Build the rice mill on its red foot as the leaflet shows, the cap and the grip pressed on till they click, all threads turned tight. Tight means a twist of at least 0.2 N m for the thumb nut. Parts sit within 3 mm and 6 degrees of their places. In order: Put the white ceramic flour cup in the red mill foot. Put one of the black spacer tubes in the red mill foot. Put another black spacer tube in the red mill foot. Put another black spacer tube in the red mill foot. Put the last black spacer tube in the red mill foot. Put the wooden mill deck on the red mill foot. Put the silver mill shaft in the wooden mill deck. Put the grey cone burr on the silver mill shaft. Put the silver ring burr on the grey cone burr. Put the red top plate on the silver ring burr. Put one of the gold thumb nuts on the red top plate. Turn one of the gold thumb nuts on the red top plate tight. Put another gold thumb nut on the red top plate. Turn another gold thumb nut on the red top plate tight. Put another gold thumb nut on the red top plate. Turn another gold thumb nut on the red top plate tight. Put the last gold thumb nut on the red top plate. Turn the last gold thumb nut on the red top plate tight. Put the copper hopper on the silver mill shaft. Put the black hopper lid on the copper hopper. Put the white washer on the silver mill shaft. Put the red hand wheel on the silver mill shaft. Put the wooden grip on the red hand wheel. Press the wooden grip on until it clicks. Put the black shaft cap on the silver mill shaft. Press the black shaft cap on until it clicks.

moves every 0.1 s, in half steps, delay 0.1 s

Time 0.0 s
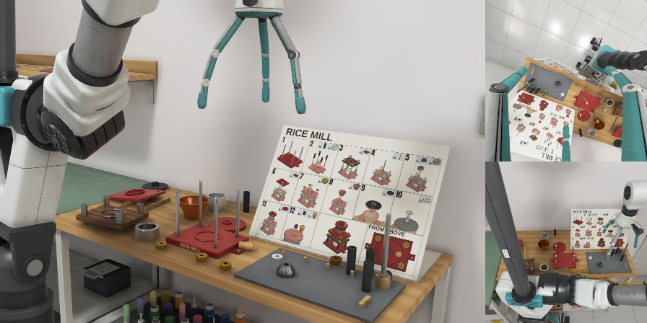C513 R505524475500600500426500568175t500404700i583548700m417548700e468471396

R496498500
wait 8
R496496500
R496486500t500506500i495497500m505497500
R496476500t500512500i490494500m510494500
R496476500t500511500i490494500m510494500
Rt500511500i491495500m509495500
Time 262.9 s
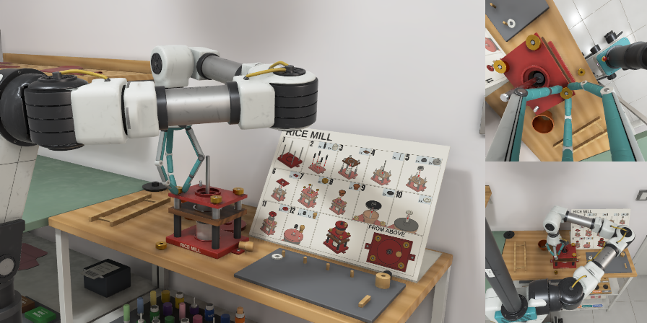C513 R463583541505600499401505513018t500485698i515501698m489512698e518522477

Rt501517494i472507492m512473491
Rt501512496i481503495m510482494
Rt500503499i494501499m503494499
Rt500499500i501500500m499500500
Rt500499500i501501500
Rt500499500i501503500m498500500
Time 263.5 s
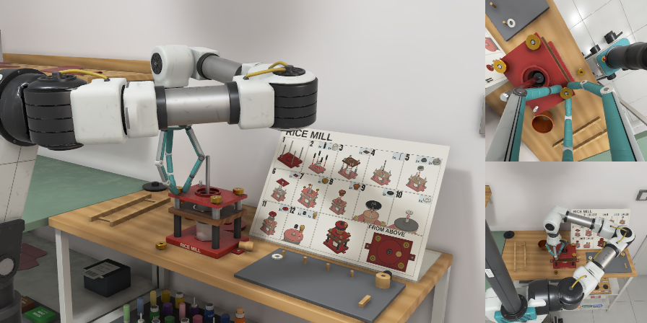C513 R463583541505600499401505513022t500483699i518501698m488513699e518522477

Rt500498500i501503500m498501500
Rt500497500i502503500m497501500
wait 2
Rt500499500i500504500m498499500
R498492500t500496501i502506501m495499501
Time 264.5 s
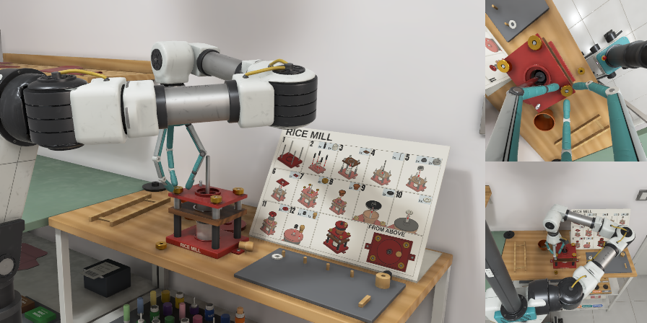C513 R462579541505600500401505513035t500476700i522511699m480513699e517520477

R485470485498420500500i500501500
R485488481498404502500
R485500479498396502500
R483504479496394500500e505512480
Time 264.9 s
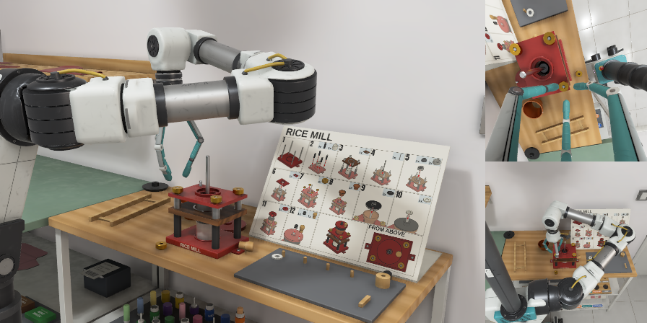C513 R460574539504600501404504471037t500475700i522512699m479513699e518520476

R483506479498392500500e501510482
R483508479496392500500e505510478
R483510477496392500500
R483512477496392502500
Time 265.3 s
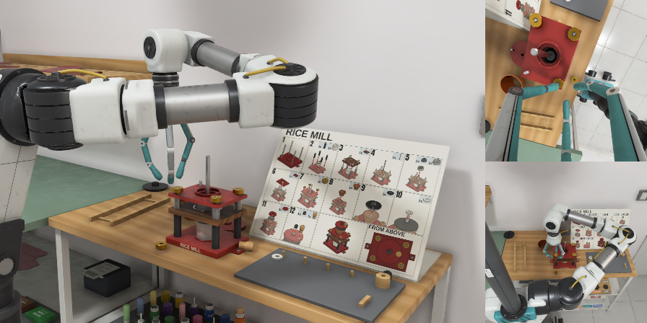C513 R458575536503600502437503422037t500475700i522512699m479513699e518521474

R481524477498392502500
R483536479498394502500
R483548481498402502500
R485562483496414502500
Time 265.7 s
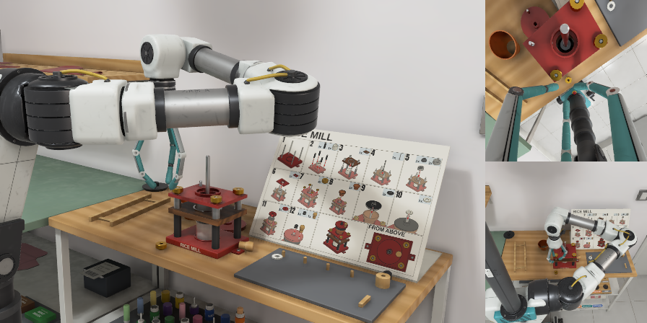C513 R456580532501600501492501400037t500475700i522512699m479513699e518526473

R489588489498442502500
R494606494e501546474
R496602496e499540476
R496580498
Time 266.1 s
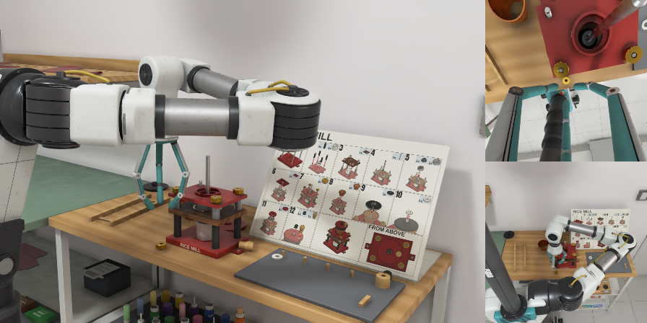C513 R454594530500600500523500403037t500475700i522512699m479513699e519533471

R496548498
hold
R498508500
hold
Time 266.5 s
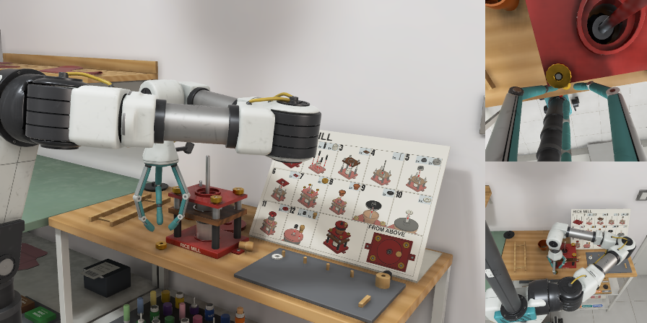C513 R454602530499600500524500403037t500475700i522512699m479513699e519535470

hold
hold
R496520500
R496544500
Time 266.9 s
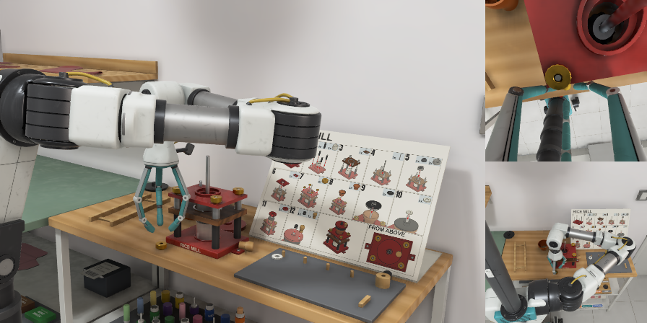C513 R454603530499600500524501403037t500475700i522512699m479513699e519536470

R496560498
R498560498
R496542498500500498500
hold
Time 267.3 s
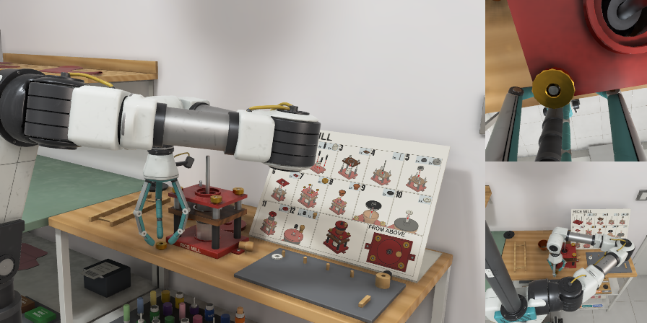C513 R454613530500600500524500403037t500475700i522512699m479513699e518540469

R496506500
Rt500503500i498499500m502498500
Rt500505500i496498500m504497500
Rt500505500i496498500
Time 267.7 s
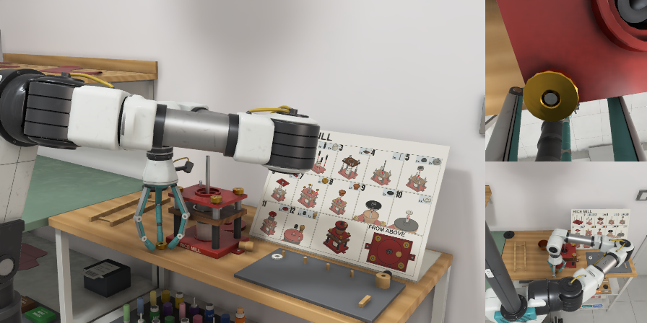C513 R454614530500600500524500403031t500478700i520511699m481511699e518540470

Rt500505500i496498500m504498500
Rt500504500i496498500m504498500
Rt500503499i498499499m503499499
Rt500508497i491495497m509495497
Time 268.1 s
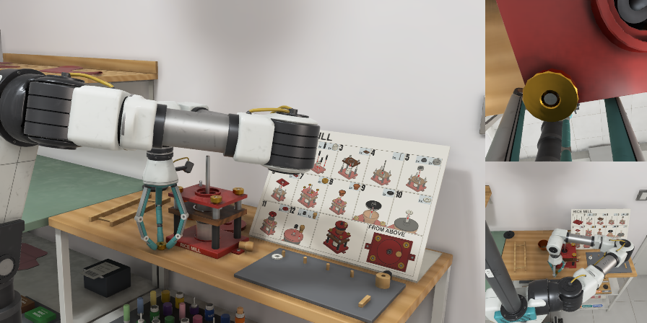C513 R454614530500600500524500403023t500483700i516509699m484509699e518540470

Rt500513495i483490494m516490494
Rt500514495i482489493m518489493
Ri482490493m519489492
hold
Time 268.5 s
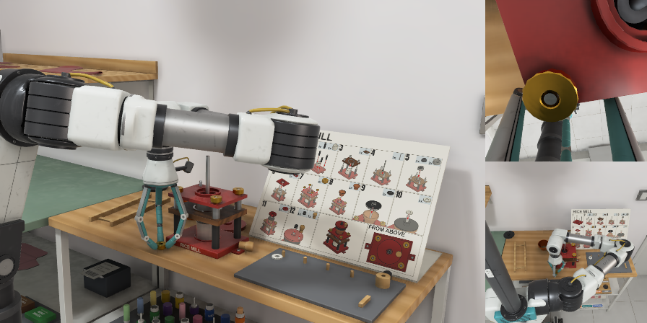C513 R454614530500600500524500403019t500486698i514508699m485509699e518540470

Rt500513496i482490493m520488492
Rt500514496i481490493
Ri481490492
Rt500514495i480490492m521487491
R498484500
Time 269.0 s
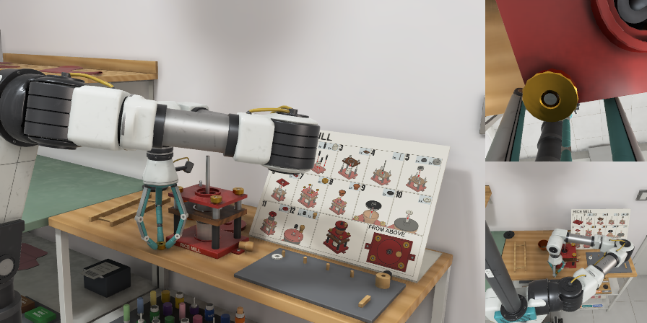C513 R454614530500600500524500403019t500486698i514508699m485509699e518540469

R498462500
R498428500
R496396500e504454498
R500376504500488500500e502444502
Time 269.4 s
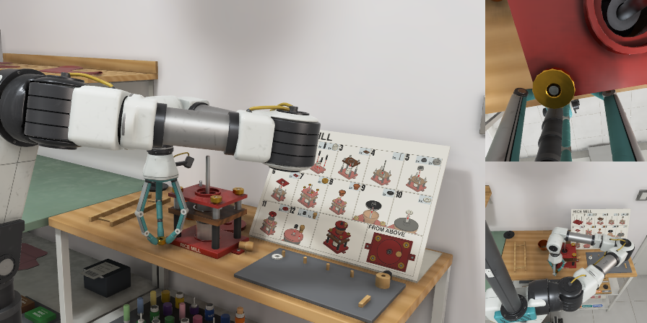C513 R454607530500600500524500403019t500486698i514508699m485509699e518537470

R505366512500470500500e500442508
R513368521498448500500e501448512
R517372529498432500500e501452514
R524390535500420500500
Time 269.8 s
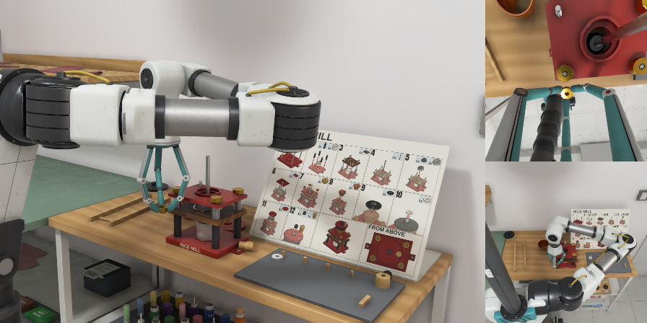C513 R456586532500600500540500409019t500486698i514508699m485509699e518528473

R526420539500410500500
R528446541500402500500
R530464545500396500500e498482508
R530468545500394498500e498474506
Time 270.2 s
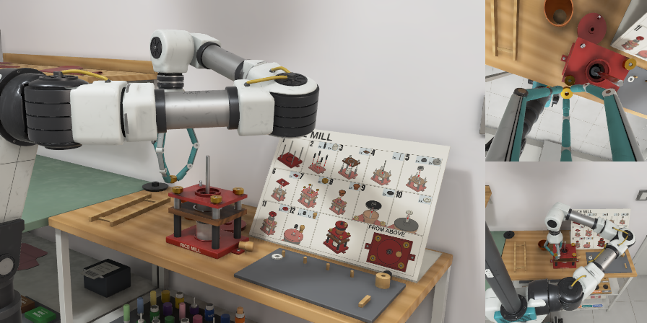C513 R460574539500600500579500439019t500486698i514508699m485509699e518524476

R532470544500394498500e498476506
R530470545500394498500t500513496i479490492e498474506
R532472544500394500500e496478508
R532482544502394500500e496486508
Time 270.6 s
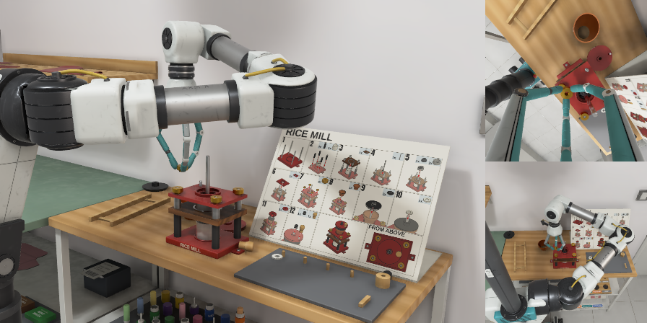C513 R466569546500600499600500493019t500486698i514508699m485509699e517519479

R532500544502394500500e498502508
R530520543502394500500e500518508
R528534541500396498500e500522510
R522542535500412498500
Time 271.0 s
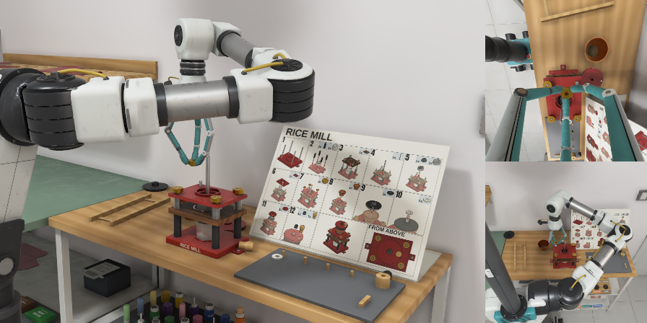C513 R472570553500600500587500550019t500486698i513508699m485508699e517520481

R515546523500442498500
R509542514502470500500
Rm523488491
hold
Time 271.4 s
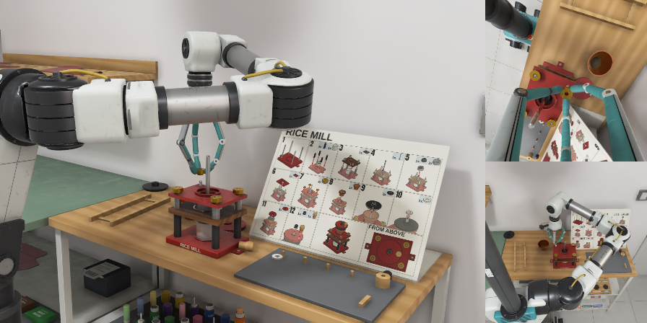C513 R475577557500600500566500575019t500486698i513508699m485508699e517524482

R496502500
hold
hold
hold
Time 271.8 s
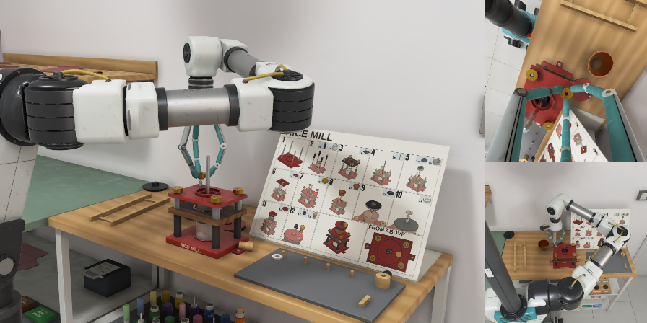C513 R475578558500600501566500575019t500486698i514508699m485509699e517524482

hold
R496498498498500500500
R496504500
R496508500
R496510500
R496510498
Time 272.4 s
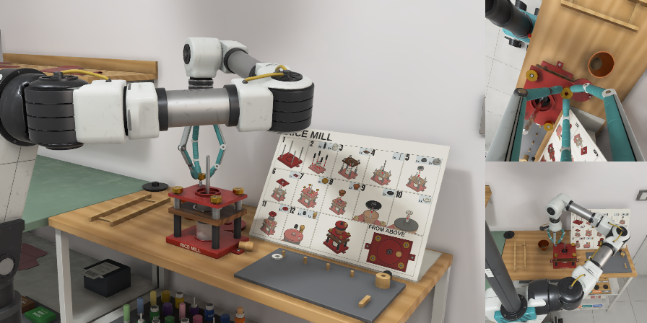C513 R474579558500600500566500575019t500486698i514508699m485509699e517525482

R496512498
R498512498
R498510500
R498508500
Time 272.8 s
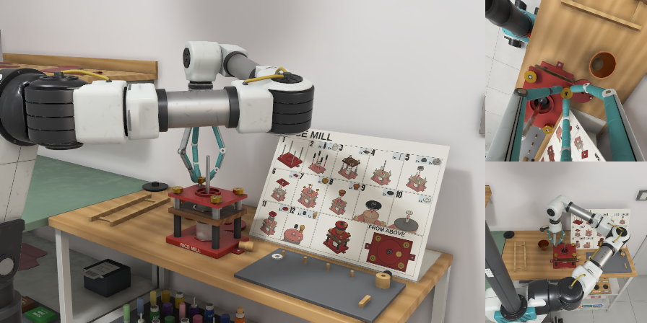C513 R474582557500600500566500575019t500486698i514508699m485509699e517526482

hold
hold
R498498500
hold
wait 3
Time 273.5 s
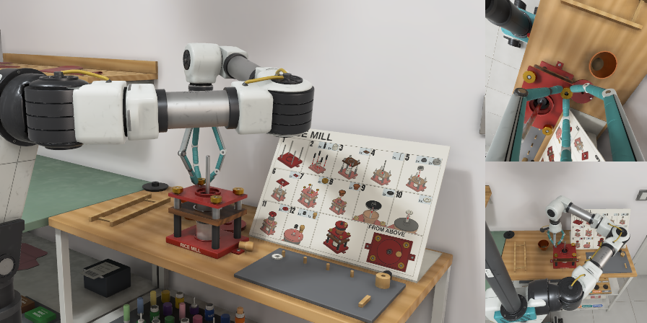C513 R474582558500600500566500575019t500486698i514508699m485508699e517526482

hold
R496498500498548498500
R494498502496598496500t499513496i479491492m522489491
R494498502494638494500
R494498504494654492500
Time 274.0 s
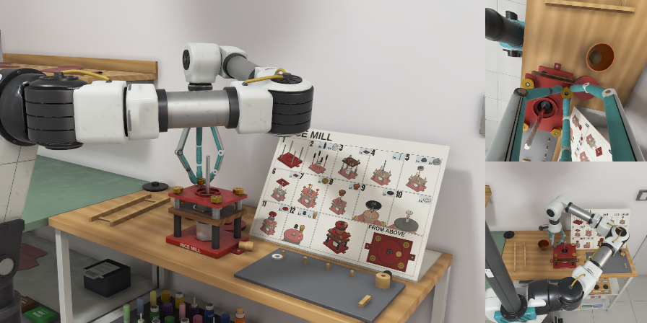C513 R474582558501600498590500544019t500486698i514508699m486509699e517526484

R496498502496658492500e498492508
R496498502500660492500
R498498500502662492500
R498498500502662492500t499511497i479492492m521487491
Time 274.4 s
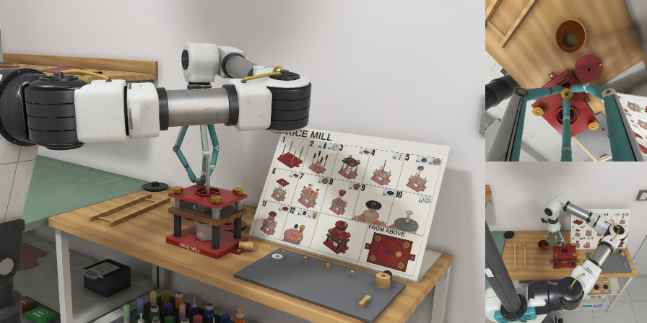C513 R474582558502600495591497458019t500486698i514508699m486510699e516524486

R498498500502660494500e502494492
R498498500502660492500t499511496m522486490
R498498498504660492500
R498498498504660492500
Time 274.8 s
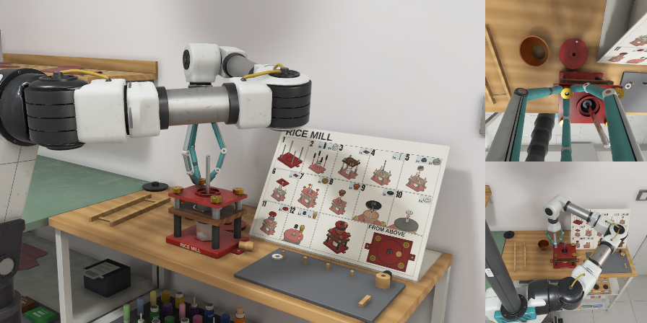C513 R475582558501600495525495403019t500486698i514508699m486509699e516523485

R498498498504660492500
R496498498502660492500t499512497i479493492m521487491e502492492
R496498498502662492500
R496498498502662494500
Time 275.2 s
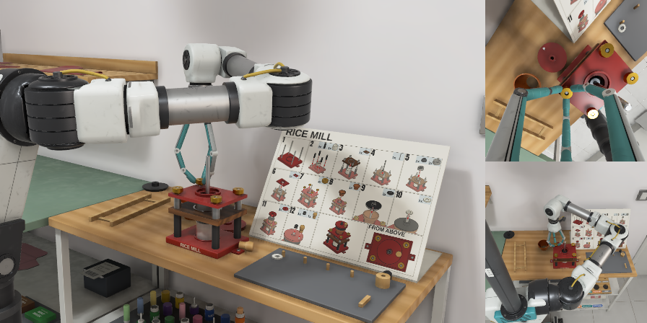C513 R475582558502600496440497420019t500485699i514508699m486508698e516522485

R496498498502662494500
R496498498502660492500
R496498498502660492500e502492492
R496498498502660492500t499510497i484495495m516491494
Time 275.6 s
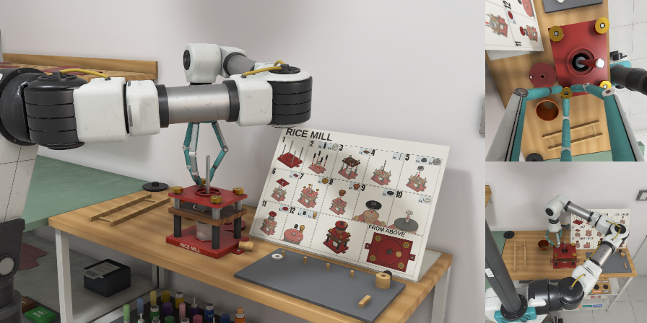C513 R475582558501600496400501496019t500485699i514508699m486508698e516521484

R496498498502660492500t500503499i495498498m506497498
R496500498502646494500t500499500i501500500m500501500
R494500500502566496500t500499500i501501500m499500500
R494500502500474502500t500498500i501502500m498500500
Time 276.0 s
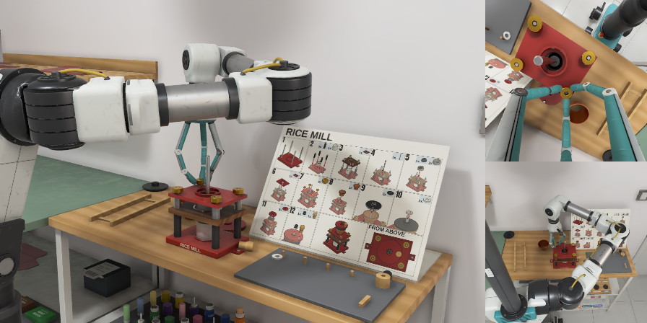C513 R475582558502600495425504566023t500483699i516508699m484510699e516520484

R496498502498400504500t500498500i501502500m498500500
R496498502498366506500t500497500i502502500m498501500e502502494
R498498500498354506500i501501500m499501500
R496496498498352506500
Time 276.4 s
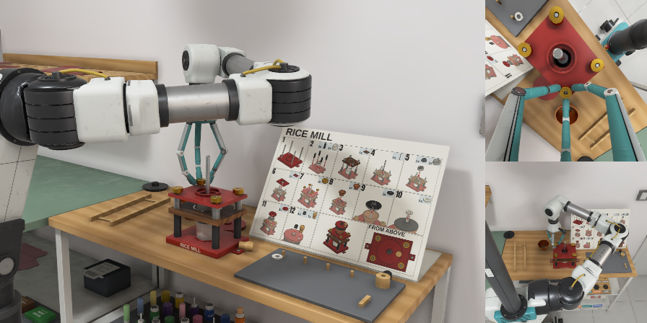C513 R475582558501600496401502511028t500479699i518510699m482510699e516521484

R498498498498352506500t500499500i501500500
R498498500498352506500t500499500i501501500m499501500
R498498500498350506500t500499500m499501501
R496498498498350506500t500499500i501501501
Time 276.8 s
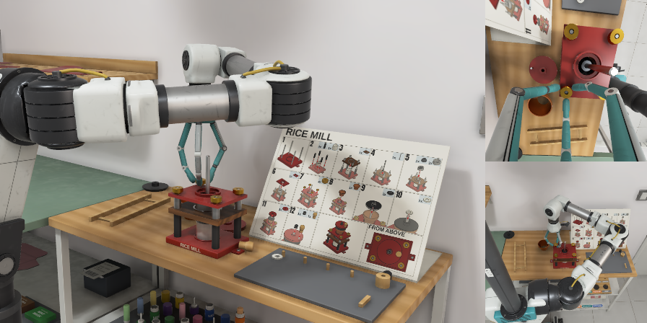C513 R475582558501600496424498435030t500478699i518511699m481511699e516522485

R496498498496350506500e502504496
R496498500496352506500
R498498500498352506500
R498496500498352508500
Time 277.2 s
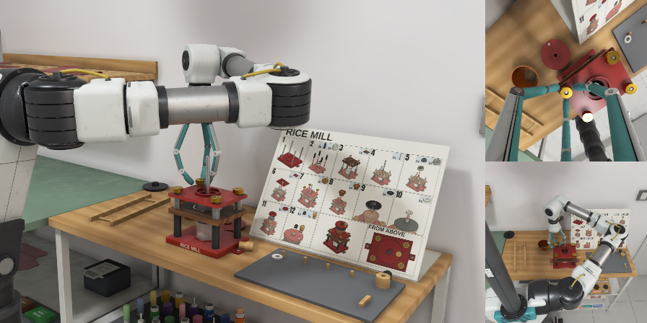C513 R475582558501600495497495400032t500478699i519511700m481511700e516523485

R498498498498350508500
R498498498498350506500
R496498500498350506500e502504496
R496498500498350506500
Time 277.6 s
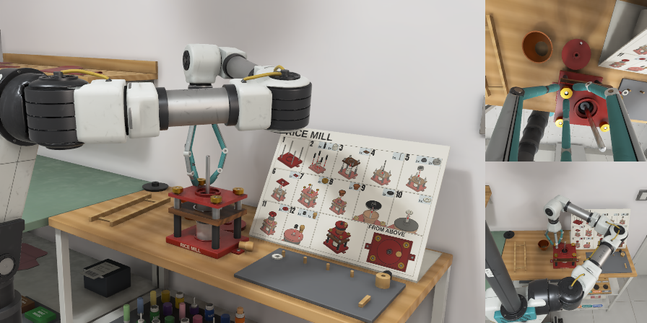C513 R475582558501600495572496430032t500478699i519511700m481511700e516525485

R496498498498352506500
R498496498498352506500
R498496498498352506500
R498498500496350506500e500500498
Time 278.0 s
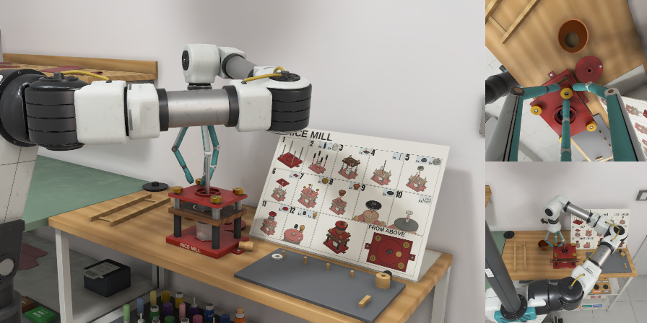C513 R475582558502600496600499505032t500478699i519511700m481511700e516525485

R496498500496350506500
R496498500496350506500
R496498500498350508500
R496498500498352508500t500503500i497498500m503498500
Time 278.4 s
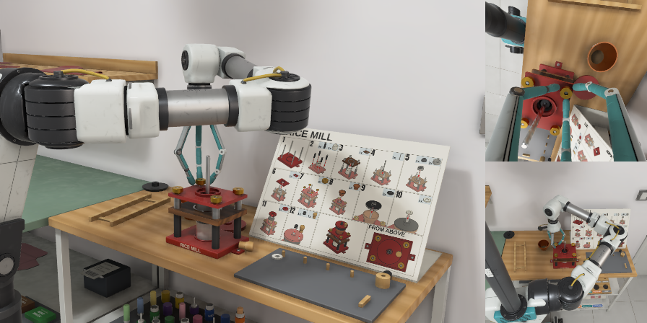C513 R475582558502600495563503577032t500478699i519511700m481511700e516525486

R498498500498352508500t500505500i495497500m505497500
R496498498498358506500t500505500i495497500
R496498498498396504500t500502500i497498499m503498499
Rt500506497i491494496m510494496
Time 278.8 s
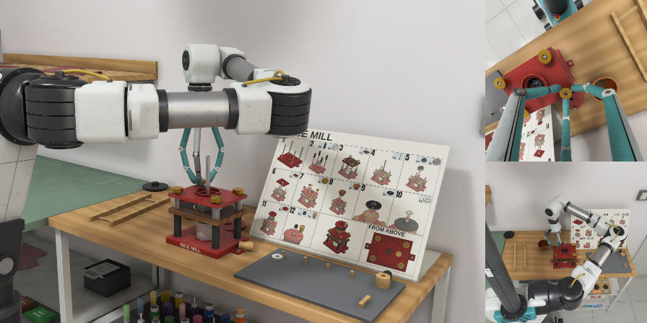C513 R475582558501600496492504600023t500482700i515509700m484509700e516527485

Rt500512495i484490493m517490493
Rt500513495i484490493m518491493
R498496498500498500500t500512496
Ri485489493m518491493
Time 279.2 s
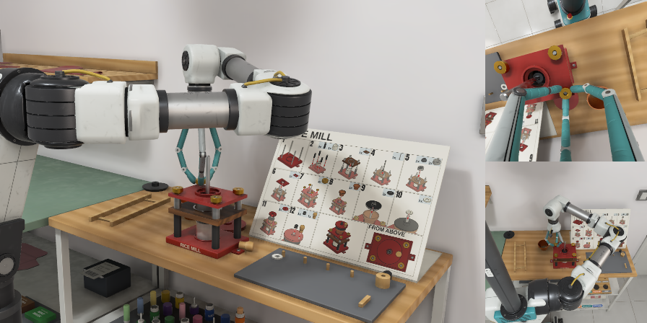C513 R474583558501600495482505598020t500484698i513509699m485508699e516527486

Rt500512496i484489493m519491492
hold
hold
hold
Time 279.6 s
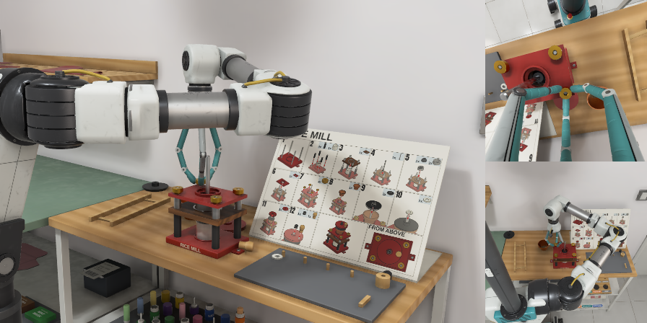C513 R475583558501600495482505598019t500484698i513508699m486508699e516527485

R498494498
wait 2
R498494500500546496500t500513496i483488493m519490493e502492496
R498494500502592494500i482488492m519489492
R498494500502628494500
R496494498502642494500i480490492m516487493
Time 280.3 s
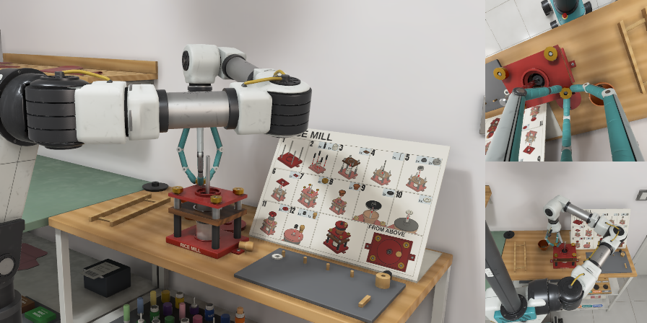C513 R475583558502600495510504599019t500484698i514507699m488509699e516526485

R496494498502646494500e500492496
R496494500502648492500
R496494500502650492500
R496494500502650492500
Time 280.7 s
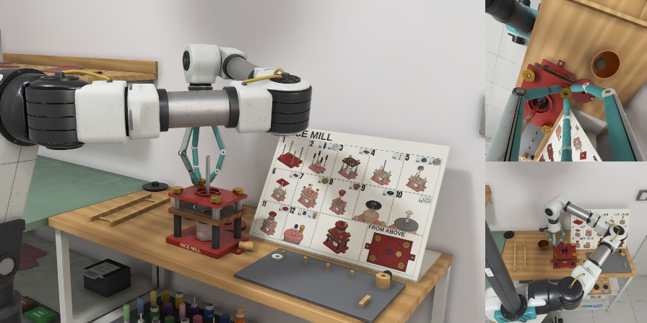C513 R475583558501600495579502562019t500484698i514508699m487509699e516525485

R496494498504650492500
R496494498504648492500m517486492
R496494498504648492500e502492492
R496494500502650494500
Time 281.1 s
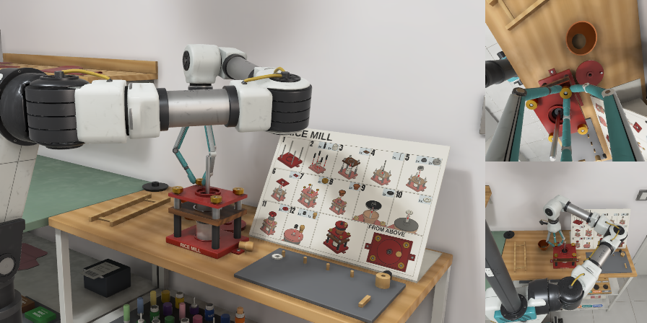C513 R475583558501600495599498484019t500484698i514508699m487509699e516525485

R496494500502650494500
R498494500502650494500
R496494500502650492500
R496494500502650492500e502490492
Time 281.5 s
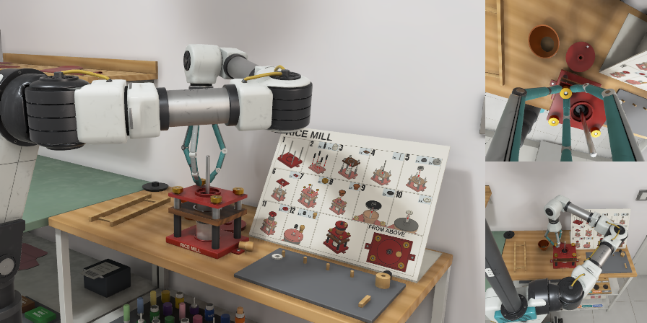C513 R475583558501600495555496416019t500484698i513508699m487509699e516524485

R496494500502648492500
R496494500502648492500m516485492
R496494500502648492500
R496494500502650492500
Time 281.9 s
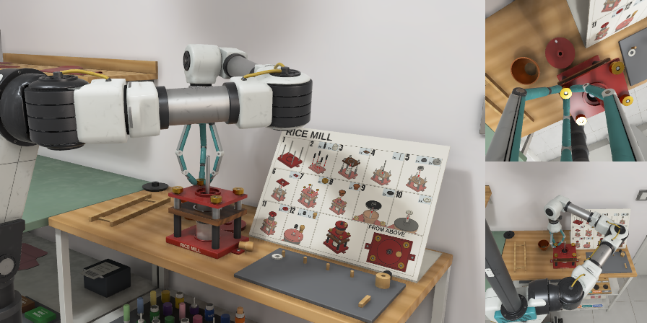C513 R475583558501600495476496403019t500484698i514508699m486509699e516523484

R496494500502650492500
R496494500502650492500e502490492
R498494500502650492500
R498494500502650492500
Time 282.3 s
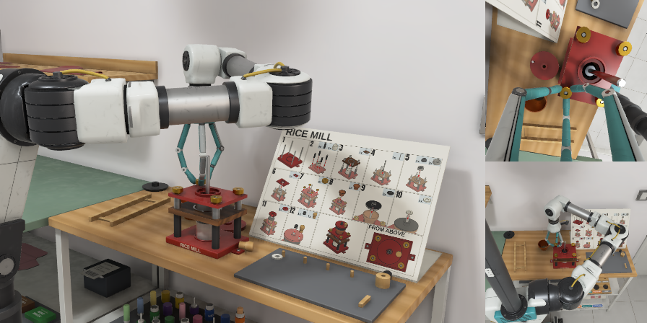C513 R475583558501600496412499452019t500484698i514508699m486508699e516522484

R498494500502650492500
R498494500504648492500t500510497i486491494m512489494
R498494500504648494500t500503499i495497498m504496498
R498494498502634494500t500499500i500501500m499500500e502494492
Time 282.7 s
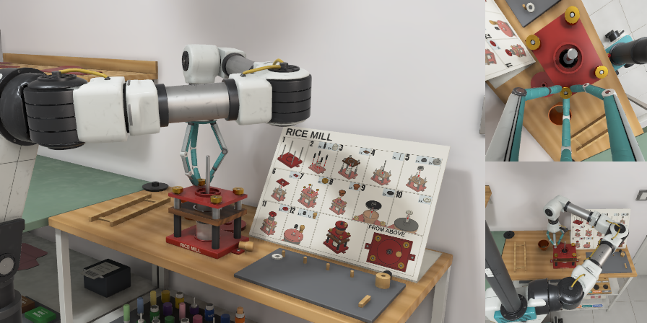C513 R475583558502600496405503532020t500483698i514508699m486508699e516521484

R498494498500558498500t500499500i501501500m499500500
R498496500498470500500t500498500i501501500m498500500
R498498500498398504500t500498500i502501500m498500500
R498498500498366506500
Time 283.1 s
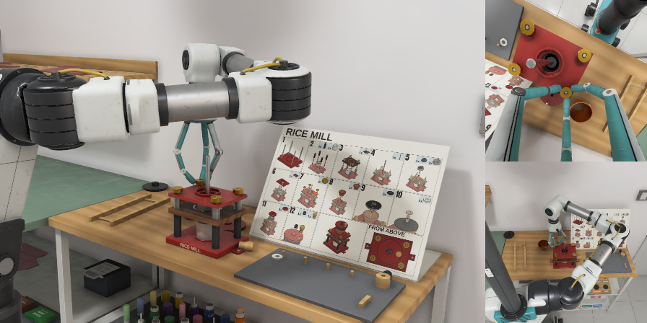C513 R475582558502600495417504556024t500481698i516510699m484510699e516521484

R498498498498354506500t500501500e502506494
R496498498498352506500t500501500i502501500m498501500
R496498498498352506500t500499500
R496498500498352506500t500497501
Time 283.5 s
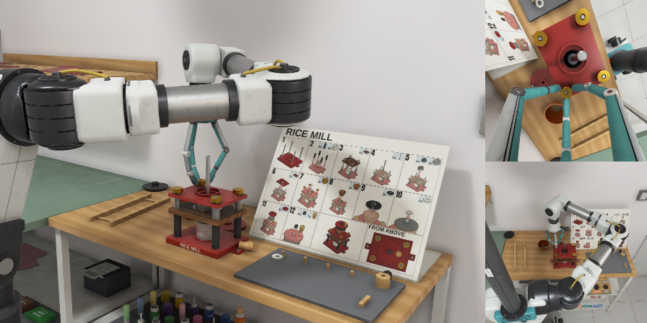C513 R475582558502600496402501480027t500481698i518511699m482511699e516522484

R498498500498350506500i501500500m499500500
R498498500498350506500e502504494
R496498498496350506500t500499500
R496498498496352506500
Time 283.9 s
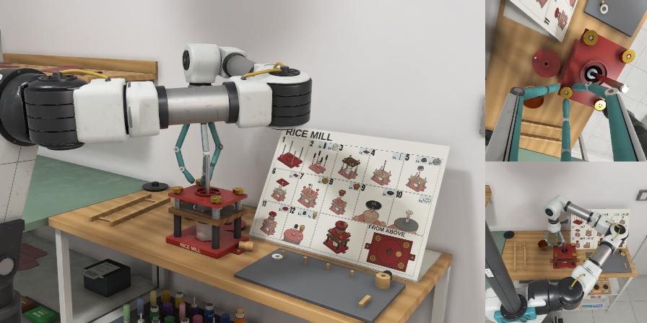C513 R475582558501600496448497414031t500478699i519511699m481511699e516523484

R496498498496352506500
R498498500498352508500
R498498500498350508500
R498496500498350508500e502504494
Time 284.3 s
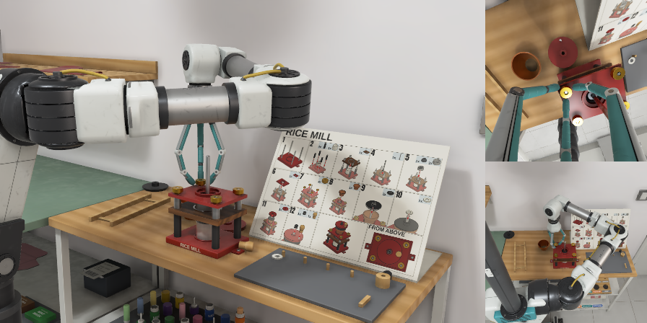C513 R475582558501600495528495404031t500478699i519511699m481511699e516524485

R496496500498350506500
R496498500498350506500
R496498498498350506500
R498498498498352506500
